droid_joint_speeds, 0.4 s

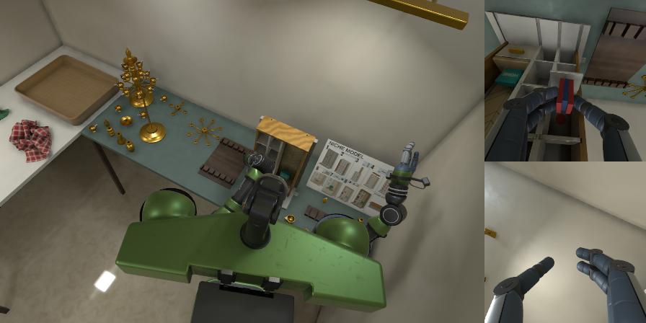R joints 51 10 135 93 -36 88, 499 -526 1446, 91 -38 16, -5 -51 -86, 33, tips 0 -25 145, 12 24 147, -12 24 147. L joints -30 19 96 -44 -92 -78, 633 2 1025, 49 -18 -85, 33 94 -1, 18, tips 0 17 146, 12 -17 147, -12 -18 147. Torso joints 709. Base. Camera -217 35 2276, 56 2 -83, 14 -99 6

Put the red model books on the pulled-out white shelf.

[0.00, 0.00, 0.00, 0.00, 0.00, 0.00, 0.74, 0.000, 0.000, 0.000, 0.000, 0.000, 0.000, 0.000, 0.000, 0.000, 0.00, -0.01, -0.03, 0.00, 0.02, 0.04, 0.98, 0.000, 0.000, 0.000, 0.000, 0.000, 0.000, 0.000, 0.000, 0.000, 0.000, 0.000, 0.000, 0.000]
